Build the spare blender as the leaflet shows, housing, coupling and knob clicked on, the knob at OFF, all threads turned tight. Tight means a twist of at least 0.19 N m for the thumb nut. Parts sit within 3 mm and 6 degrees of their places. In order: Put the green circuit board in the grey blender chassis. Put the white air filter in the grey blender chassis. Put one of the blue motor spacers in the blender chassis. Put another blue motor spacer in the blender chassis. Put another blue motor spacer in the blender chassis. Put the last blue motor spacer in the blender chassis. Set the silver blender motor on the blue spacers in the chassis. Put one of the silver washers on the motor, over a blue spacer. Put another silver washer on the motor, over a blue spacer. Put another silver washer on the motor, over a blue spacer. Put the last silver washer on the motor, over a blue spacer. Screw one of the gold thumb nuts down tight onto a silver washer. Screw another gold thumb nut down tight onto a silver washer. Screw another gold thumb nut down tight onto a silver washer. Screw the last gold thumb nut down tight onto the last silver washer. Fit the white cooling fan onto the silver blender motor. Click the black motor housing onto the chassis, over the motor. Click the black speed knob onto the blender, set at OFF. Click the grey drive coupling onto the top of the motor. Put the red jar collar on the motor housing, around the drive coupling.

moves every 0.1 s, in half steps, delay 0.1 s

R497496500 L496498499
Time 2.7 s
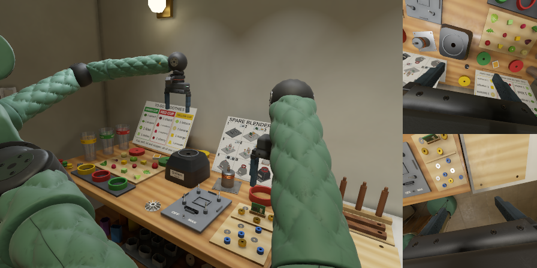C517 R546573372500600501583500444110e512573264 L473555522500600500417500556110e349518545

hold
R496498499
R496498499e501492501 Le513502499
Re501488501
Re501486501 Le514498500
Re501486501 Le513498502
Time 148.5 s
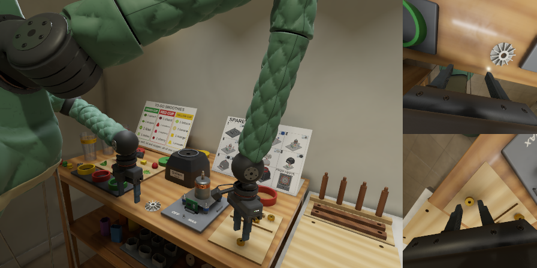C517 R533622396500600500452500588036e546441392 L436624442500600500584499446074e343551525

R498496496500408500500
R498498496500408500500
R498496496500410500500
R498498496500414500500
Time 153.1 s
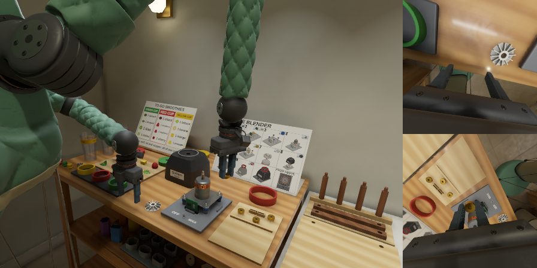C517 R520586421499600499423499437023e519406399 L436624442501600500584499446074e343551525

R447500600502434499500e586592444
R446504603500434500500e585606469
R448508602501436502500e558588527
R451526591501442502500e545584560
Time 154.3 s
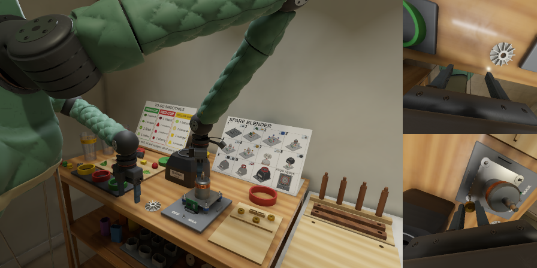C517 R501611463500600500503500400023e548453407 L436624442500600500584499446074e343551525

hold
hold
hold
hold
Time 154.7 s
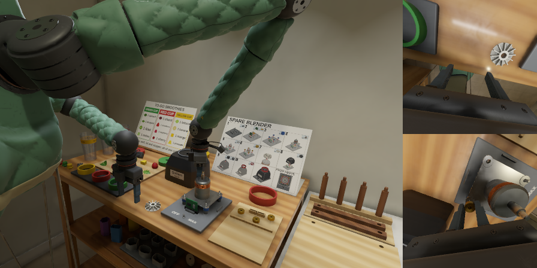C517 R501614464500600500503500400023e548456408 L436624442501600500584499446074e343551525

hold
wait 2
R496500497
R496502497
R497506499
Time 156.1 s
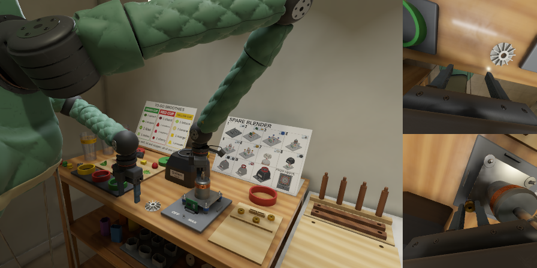C517 R501618464500600500503500400024e549459410 L436624442500600500584499446074e343551525

hold
hold
hold
hold
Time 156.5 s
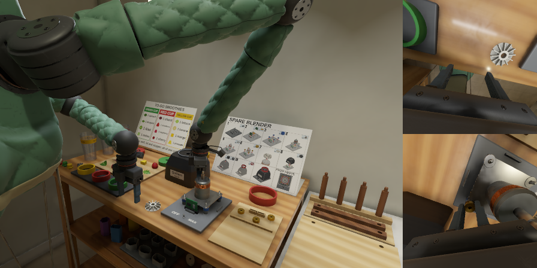C517 R501618464500600500503500400023e549459410 L436624442500600500584499446074e343551525

hold
hold
R496496497500524500500
R496496497500550500500
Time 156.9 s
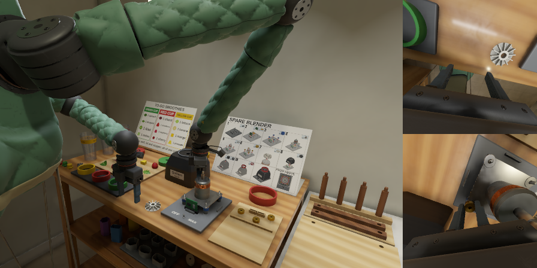C517 R501618464500600500503500400023e549459410 L436624442500600500584499446074e343551525

R496496497500578500500
R496496497500596500500e522544467
R496496497500608500500
R495496498500608500500
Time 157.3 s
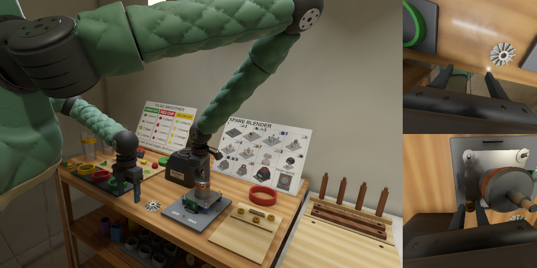C517 R501618463500600500454500411023e553466402 L436624442500600500584499446074e343551525

R495496498500610500500
R495496498500610500500
R495496498502608499500
R495496498502608499500
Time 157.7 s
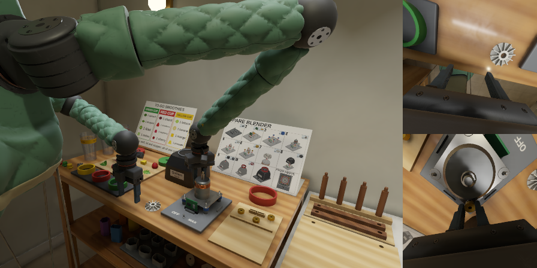C517 R501619463501600499405500470023e557475393 L436624442500600500584499446074e343551525

R495496498500608500500
R495496498500608500500
R495496498500604500500
R495496498500602500500e499498512
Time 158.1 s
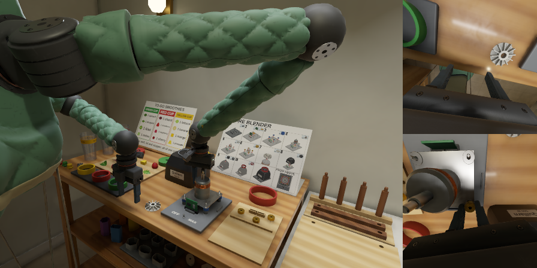C517 R501619463501600499412501547023e559482387 L436624442501600500584499446074e343551525

R496496500502604499500
R496496500500604500500e498498514
R497496499500602500500e497492517
R496496497500602500500
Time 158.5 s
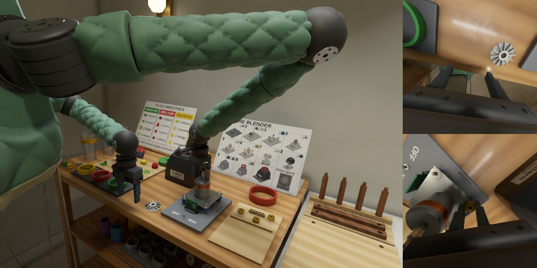C517 R501619463500600499467501594023e559483386 L436624442501600500584499446074e343551525

R496496500500592500500e496490520
R496498497500572500510e487462546
R495496498500526500507e485452555
R496496500500476500500
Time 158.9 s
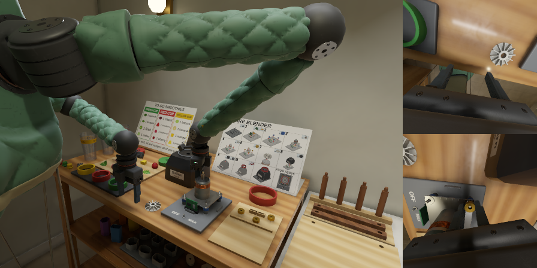C517 R501619464500600499531501595023e558479390 L436624442500600500584499446074e343551525

R497496499500432500500e486474540
R500498496500404500500
R500496496500392500500e478460555
R498496496500388500500
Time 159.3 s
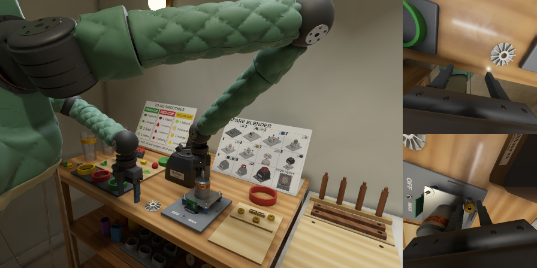C517 R501619464500600499492501600030e556472396 L436624442501600500584499446074e343551525

R497496499500388500500e472454565
R497498499500388500500
R497496499500388500500e464454571
R497496499500388500500e458452577
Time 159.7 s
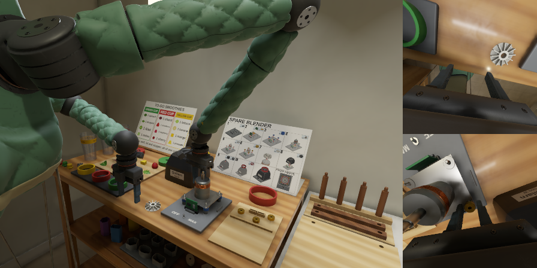C517 R501619464500600500422500563030e551462407 L436624442500600500584499446074e343551525

R496496497500388500500e453452581
R498498496500390500500e448456584
R498496496500386500500e437454594
R496496497500390500500e430458597
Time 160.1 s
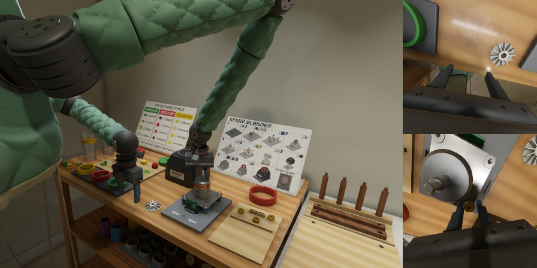C517 R501619464500600500401500486030e542451421 L436624442500600500584499446074e343551525

R497496499500390500500e446472576
R496498497500396500500e472492543
R497498495500400500500e487502522
R497498495500400500500e490502521
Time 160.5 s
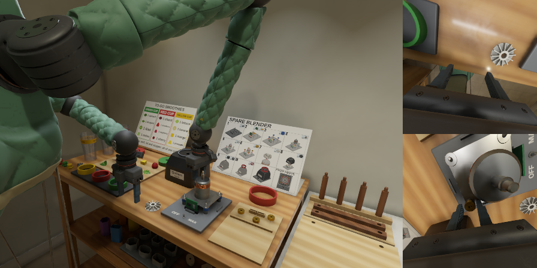C517 R501618464500600500440500420030e533445432 L436624442501600500584499446074e344551525

R498498496500398500500e487502524
R496496497500398500500e486500525
R495498498500402500500e484500526
R495496498500404500500e484500526
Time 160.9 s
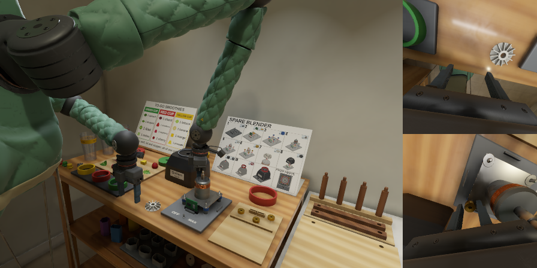C517 R501619464500600500509500400030e533445432 L436624442500600500584499446074e343551525

R496498497500404500500e486500525
R498498496500404500500e486502525
R498498496500404500500e486502525
R498496496500410500497e487502524
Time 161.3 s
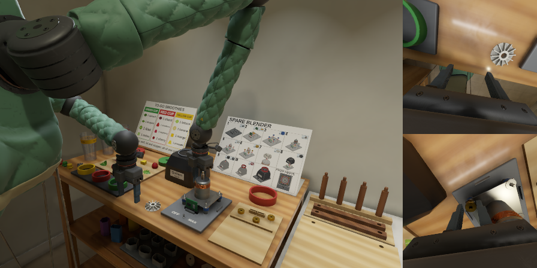C517 R501619464499600500572501430030e532445433 L436624442501600500584499446074e343551525

R496498497499424498500e499510512
R496498497499444498500e507516501
R496498496500472500500
hold
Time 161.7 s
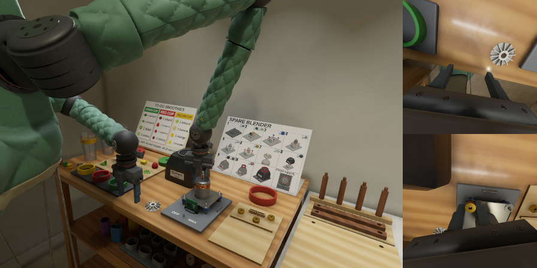C517 R501619464500600499598500478027e534446431 L436624442500600500584499446074e343551525

hold
R496498497
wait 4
R496498496
hold
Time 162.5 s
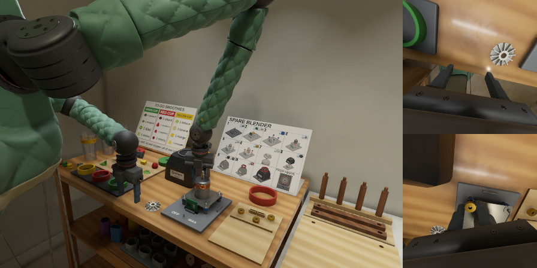C517 R501619464499600500598500481027e535446431 L436624442500600500584499446074e343551525

hold
hold
R496496497500526500491
R496496497500554500500
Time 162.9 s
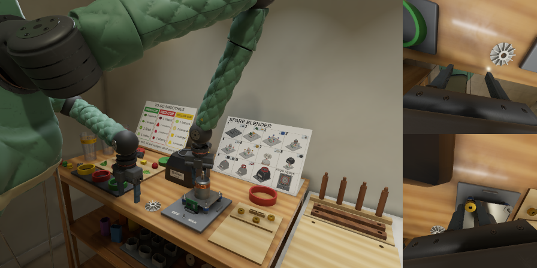C517 R501619464500600500598500479027e535446431 L436624442501600500584499446074e343551525

R497498495500584500500
R496498496500608500500e553556436
R496498496500616500500
R494498496500620500500
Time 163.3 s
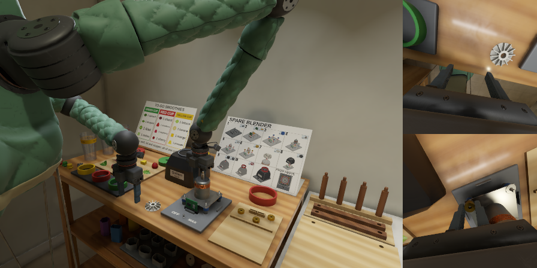C517 R501618464500600500565500424023e544453418 L436624442500600500584499446074e343551525

R495498498502618499500
R495498498502620499500e532558448
R495498498501618502500
R495498498501620502500
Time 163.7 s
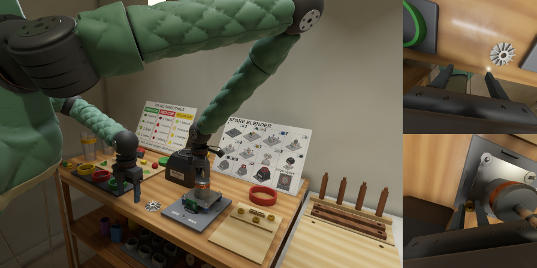C517 R501619464501600500485500401023e553465403 L436624442501600500584499446074e343551525

R495498498500618500500
R496498497500618500500
R496498497502618499500
R496498497502620499500
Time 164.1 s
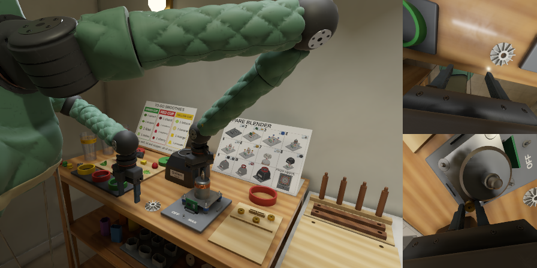C517 R501619463500600500416500446023e557475393 L436624442501600500584499446074e343551525

R496498497502620499500
R496498497500620500500
R496498497500618500500
R496498497500618500500
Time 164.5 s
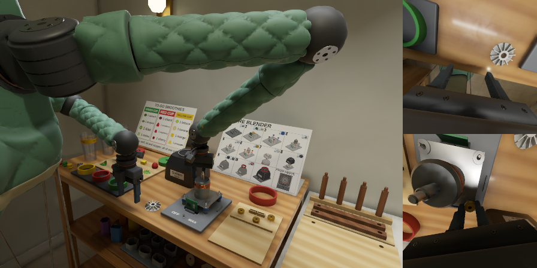C517 R501619463500600500405501530023e559483386 L436624442501600500584499446074e343551525

R496498497500614500500
R496498497500614500500
R496498497500614500500
R496498497500612500500e500502509
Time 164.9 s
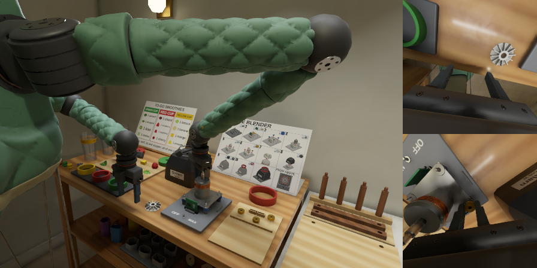C517 R501619464500600500459500591023e560487382 L436624442501600500584499446074e343551525

R496498497500596500500e495480529
R496498497499576498510e489452555
R496498497500528500507e482430571
R496496497500474500500e479434571
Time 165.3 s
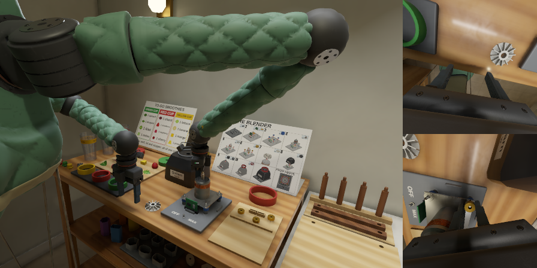C517 R501619464500600500519500598029e560484386 L436624442500600500584499446074e343551525

R497494499500428500500
R498496496499402498500
R498496496500390500500e479458557
R498496496500386500500
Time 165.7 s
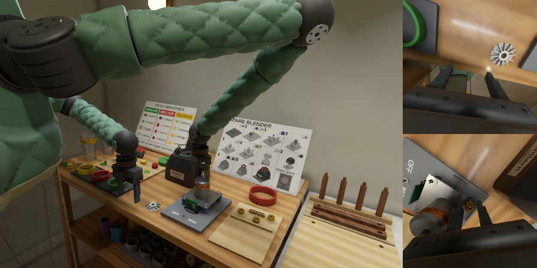C517 R501619463500600500466500594030e556473395 L436624442500600500584499446074e343551525

R497496499500388500500
R497498499499388498500e469456569
R497496499499392498500
R497496499500396500500e473468554
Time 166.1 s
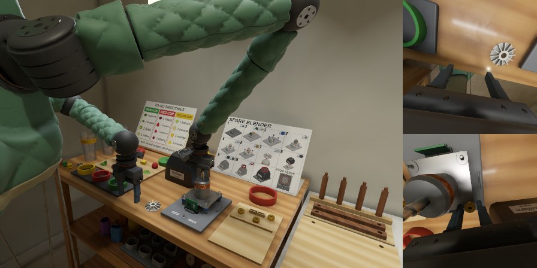C517 R501619463501600500408501540030e551463406 L436624442500600500584499446074e343551525

R496496497500398500500
R498498496500396500500
R498496496500388500500e448454584
R496496497500388500500
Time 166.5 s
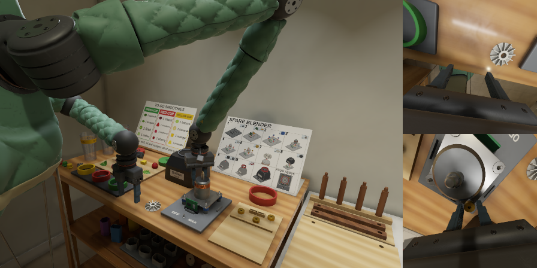C517 R501619463500600500406500465030e545455416 L436624442500600500584499446074e343551525

R496496500500390500500e429454600
R496498497500392500500e433462594
R498498496500398500500e455482562
R497498495500398500500e476496537
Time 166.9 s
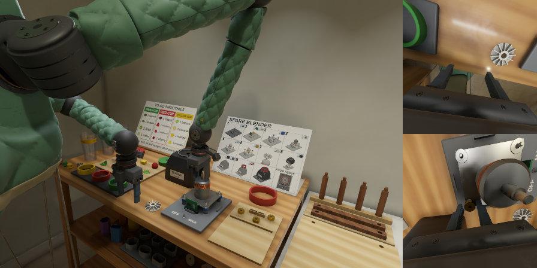C517 R501619464500600500459500409030e534445432 L436624442501600500584499446074e343551525

R499498494500398500500e484500526
R498496496499400498500e490504521
R496496497499402498500e490504521
R495498498500402500500e487502524
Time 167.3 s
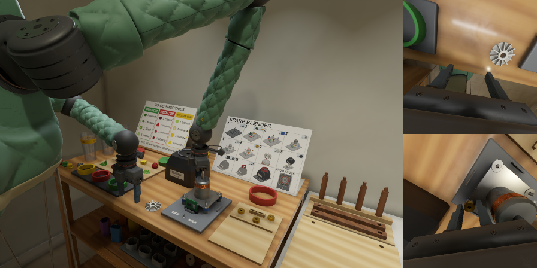C517 R501618463500600500531500405030e533445433 L436624442500600500584500446074e344551525

R495498498500404500500e484502526
R496498497500402500500e481500529
R498496496500402500500e491504518
R498496496500408500496e494506514
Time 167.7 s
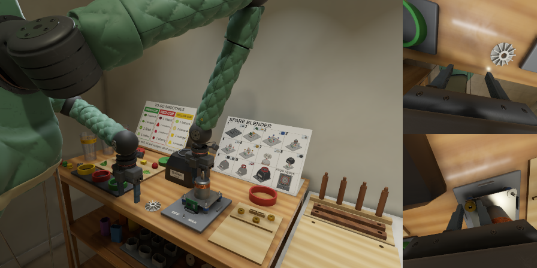C517 R501619464500600500586500449030e532444434 L436624442501600500584499446074e343551525

R497498495500422500500e503512505
R498498496499438498500e512518496
R496498497499466498500
hold
